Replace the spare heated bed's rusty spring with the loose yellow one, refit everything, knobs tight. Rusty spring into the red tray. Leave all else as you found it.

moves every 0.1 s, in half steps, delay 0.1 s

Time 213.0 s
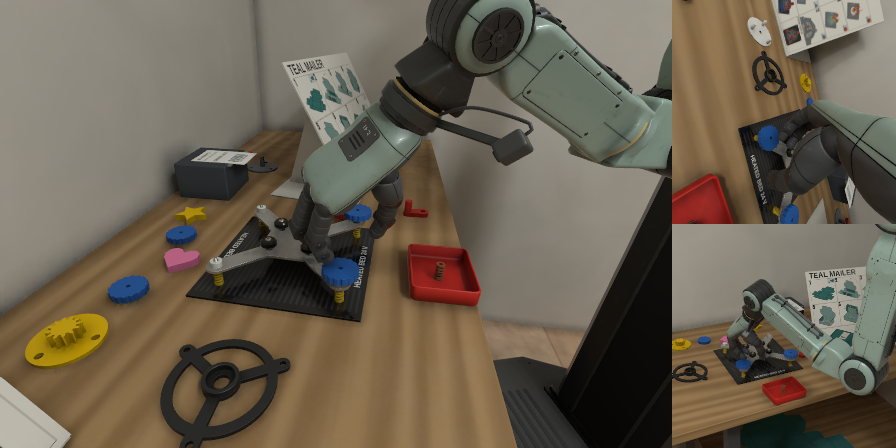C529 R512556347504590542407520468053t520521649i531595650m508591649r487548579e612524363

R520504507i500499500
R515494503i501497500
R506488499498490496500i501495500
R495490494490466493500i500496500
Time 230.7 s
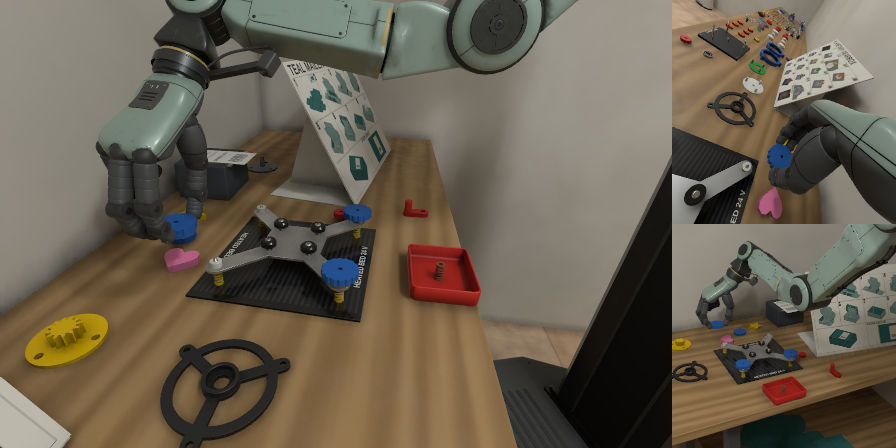C529 R459550346498600500471500404039t520526648i531583649m509584649r487551567e549496370

R539498508499470494500
R522498503501484496500
R509500501
R503500500500498497500
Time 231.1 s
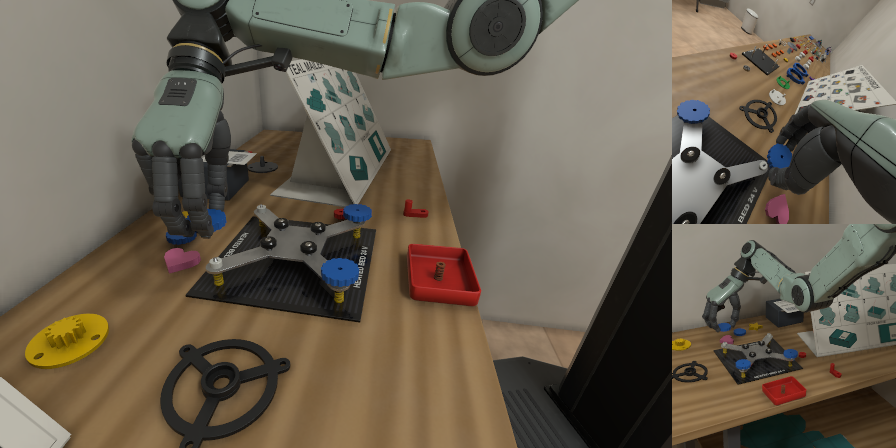C529 R466549347499600500490500400039t520526648i531583649m509584649r487551567e550496371

hold
hold
hold
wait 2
R500510500
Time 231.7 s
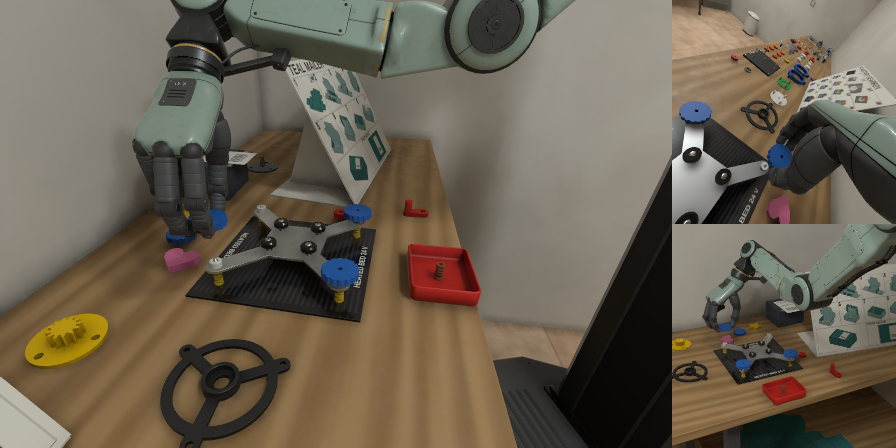C529 R466549347500600500491500400039t520526648i531583649m509584649r487551567e549496371

R502522501
R502534501
R502540501
R502536501
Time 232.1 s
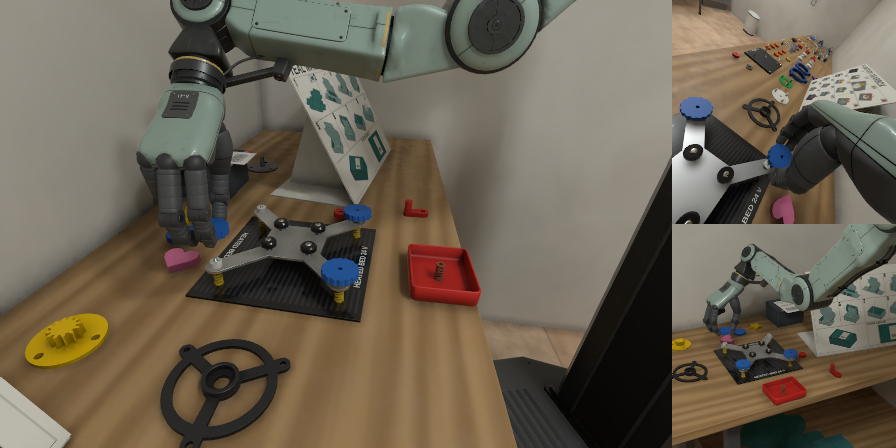C529 R466554347500600500491500400039t520526648i531583649m509584649r487551567e549496372

R500528500
R500520500
R500514500
R500510500
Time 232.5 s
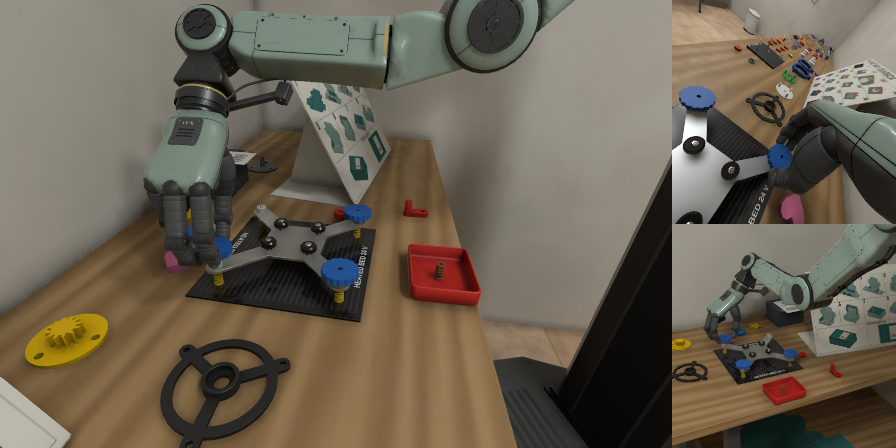C529 R466561347500600500491500400039t520526648i531583649m509584649r487551567e549496372

R500506500502502501500
R502502501502512501500
R502502501500526500500
R500504500500546500500
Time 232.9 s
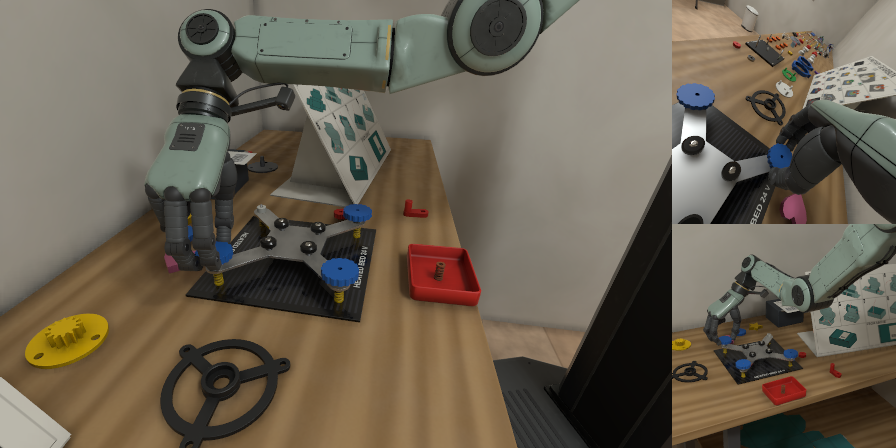C529 R466562347500600500489500401039t520526648i531583650m509584650r487551567e551497371

R500502500500562500500
R502502501500570500500
R500504500500570500500
R500504500500568500500
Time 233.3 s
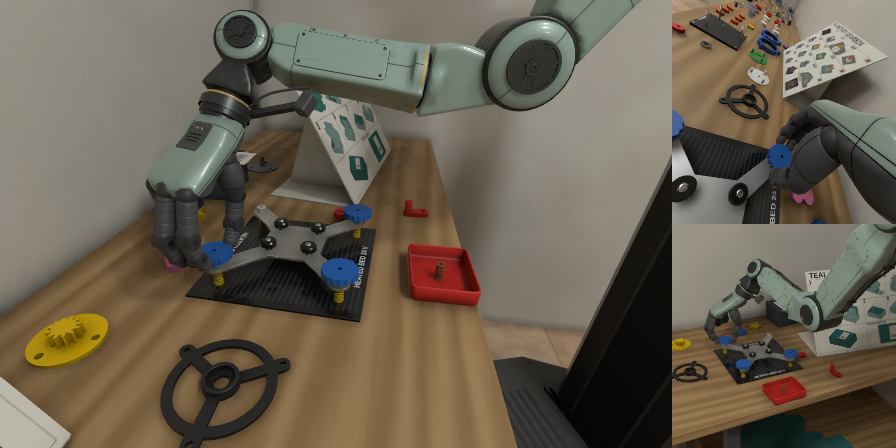C529 R466562347500600500448500415039t519526648i531583650m509584650r487551567e563507370

R502502501500568500500
R502502501502566501500
R502504501502562501500
R502502501500562500500
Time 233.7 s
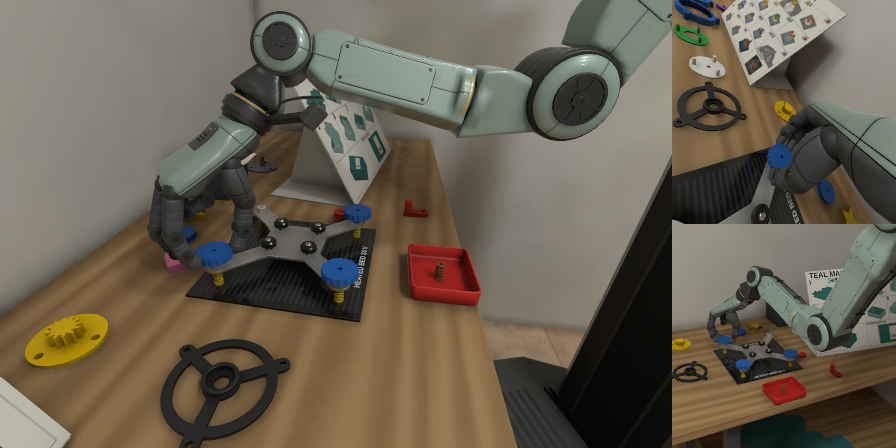C529 R466562347500600499416500446039t520526648i531583650m509584650r487551567e575514366

R502502501500562500500
R502504501503560500500
R502502501503560500500
R502502501500560500500
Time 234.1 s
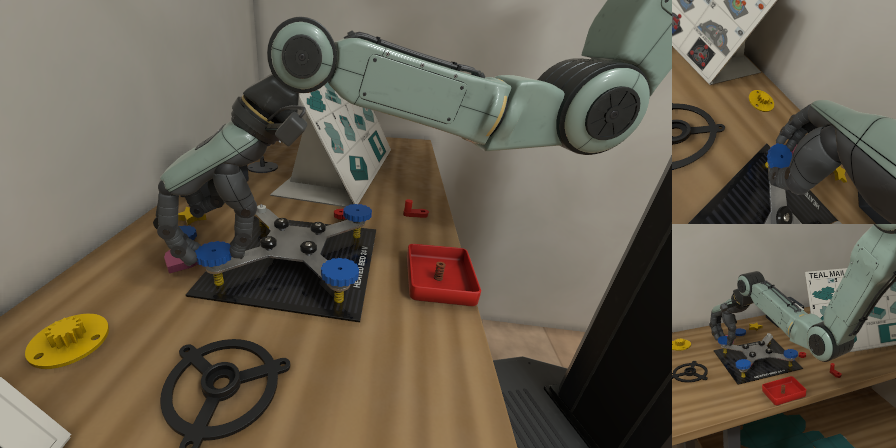C529 R466562347500600500400500496039t520526648i531583650m509584650r487551567e581517362

R502502501500562500500
R503502500501562498500
R501502498501564498500
R500502500501566498500
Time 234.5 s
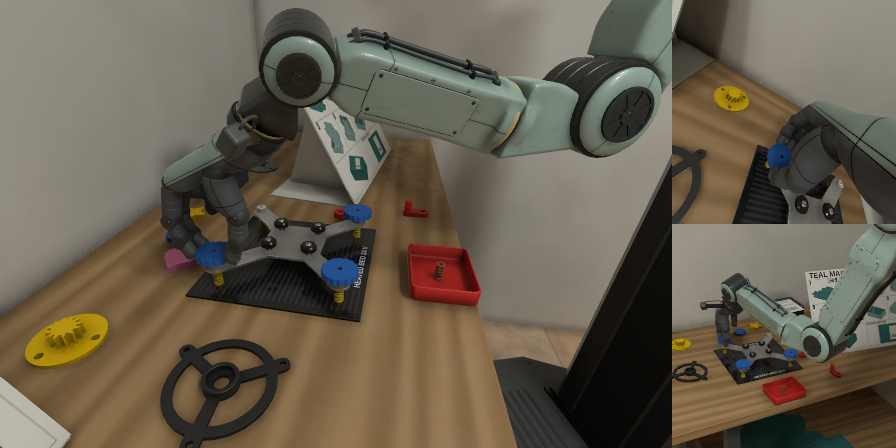C529 R466562347500600499409500541039t520526648i531583650m509584650r487551567e579516357

R502502501501570498500
R502502501501572498500
R500502500501572498500
R501502498501570498500t499518497
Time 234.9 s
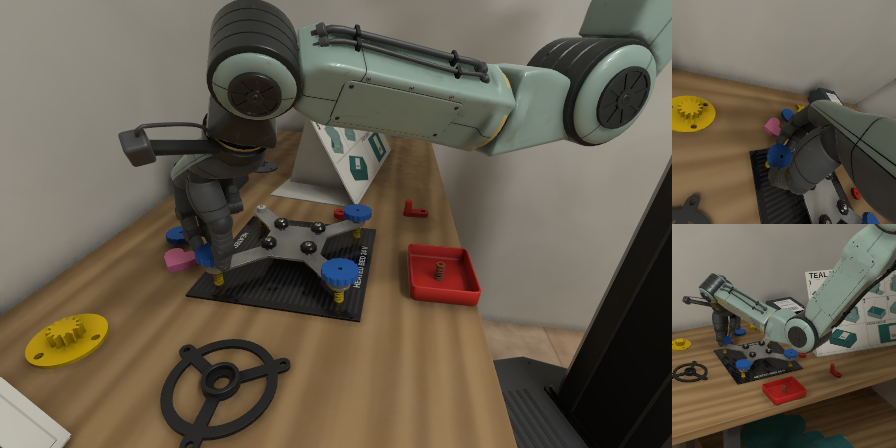C529 R466562347500600499437500578039t520526648i531583650m509584650r487551567e570510350

R501502498501570498500
R500500500500562500500
R502496501500544500500
R502494501498526499500
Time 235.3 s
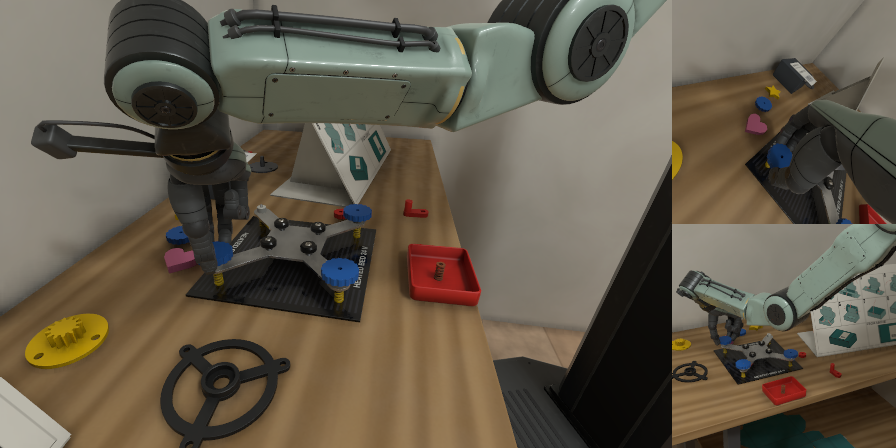C529 R466562347500600500486500599039t519526648i531583650m509584650r487551567e555498344

hold
hold
R501496498t501515497i498493498m499492497
R501498498t500506499i499497499m500497499
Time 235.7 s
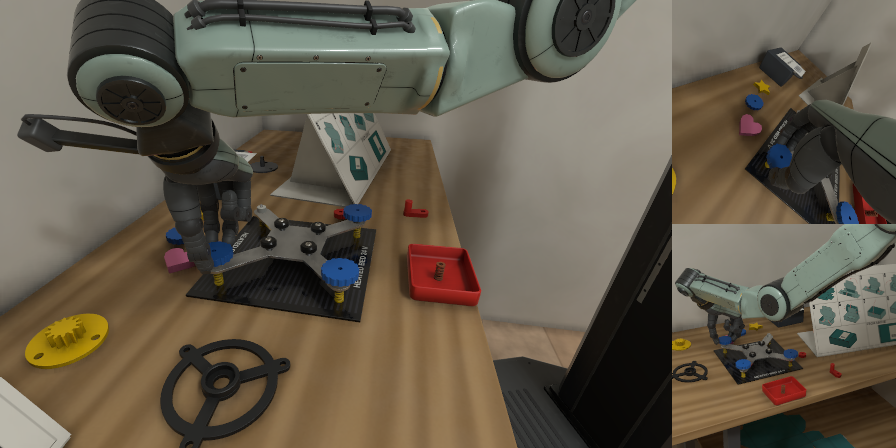C529 R466561347500600500502500600039t519526649i531583650m509584650r487551567e551495343

Rt500499500i500501500m500501500
R500498500500496500500
R500490500500476500500i500501500m500501500
R500482500500456500500t499499500i500501500m500501500
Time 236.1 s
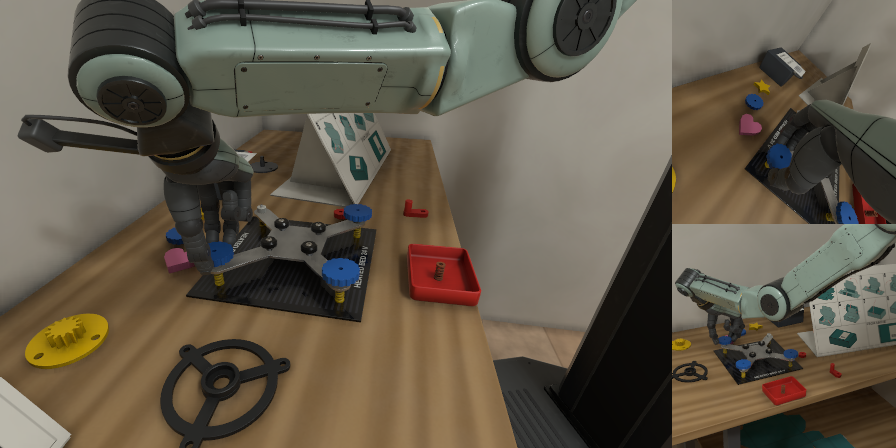C529 R466561347500600500502500600042t520524649i531584650m509585650r487551567e551495343

R501480498500446500500t499498500i500503500m500503500
R500484500503438495500t500496500i500505500m500505500r500499503
R502488501505432489500t500497500i500505500r500499506
R503490500507430483500m500503500r500499506
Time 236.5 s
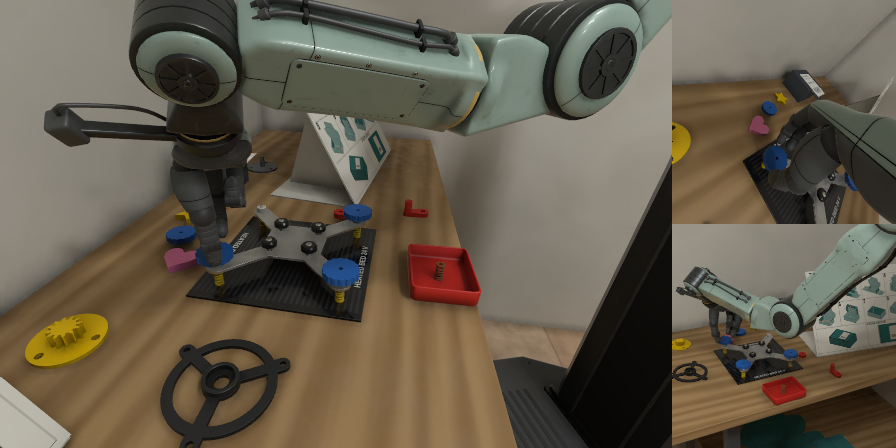C529 R467558347502600501463500593047t519522649i531588650m509588650r487551568e562504347

R503492500511430478500r500499507
R506494499513432475500r500499506
R506494499513432475500t501501500r500499505
R507496500513432475500r500499503
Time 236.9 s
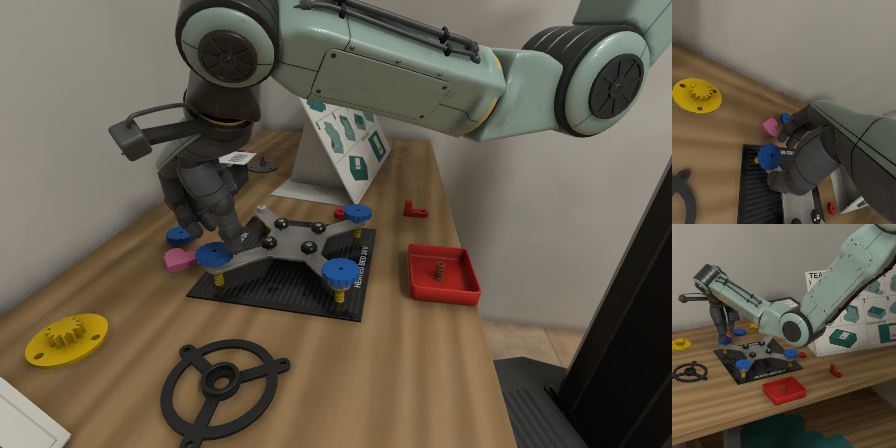C529 R468556348513598511425503566052t519520649i531591650m509591650r487550575e567509350

R507496500513434475500
R508496499513434475500
R507498497511448481500
R503506500504474491500
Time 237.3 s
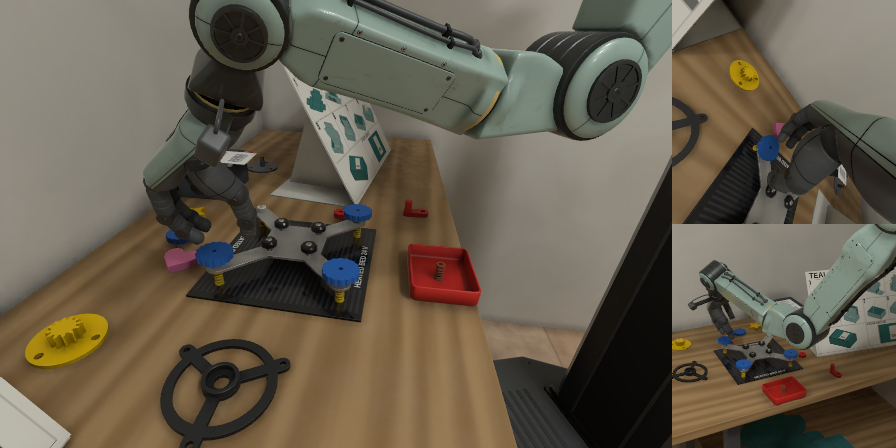C529 R469555348521593531404515522051t520521649i531591650m509591650r487548579e569510352

R502510501
R502510501500500500500
R502506504
R504506512i500501501
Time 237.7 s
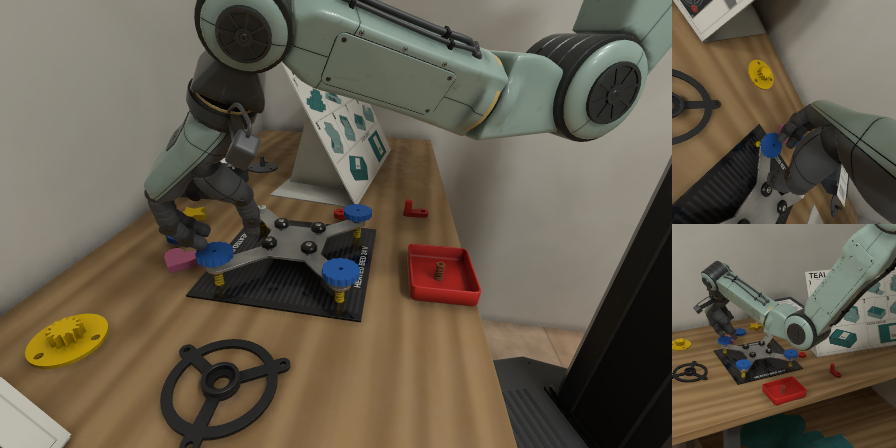C529 R470556348521590538402520505051t520521649i531590649m509591650r487548579e569510352

R509506519
R513506519i499502501
R518506516
R522506511i500502500
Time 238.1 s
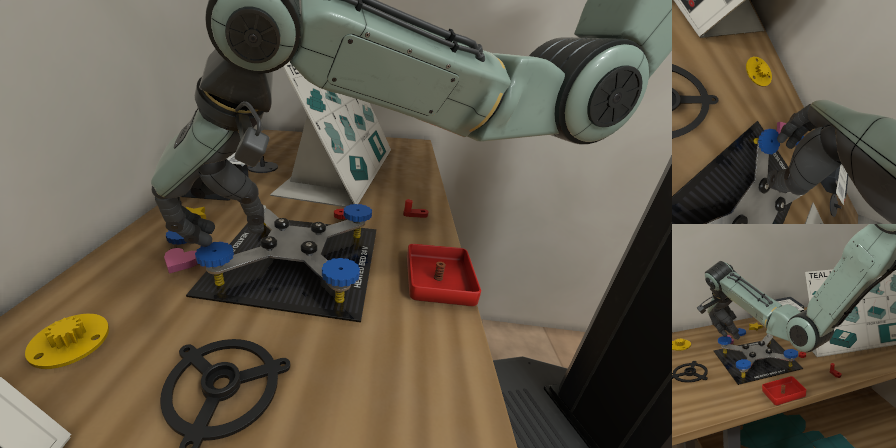C529 R471556351520590538402520505050t520521649i531590650m509591650r487548579e571511353

R522506503i500502500
R522508496
R519508494
hold
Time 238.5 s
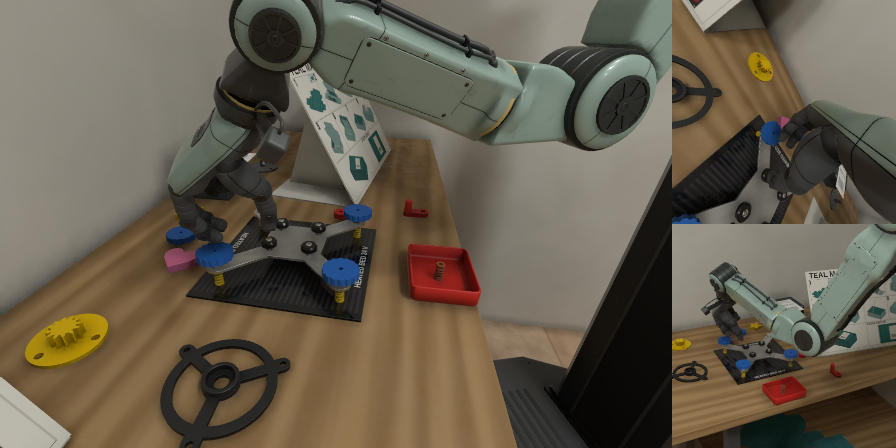C529 R475556352520590538402519505052t520521649i530593650m509591650r487548579e575513354

Ri501499500
R503506500i502499500
Ri502499500
Ri502499500
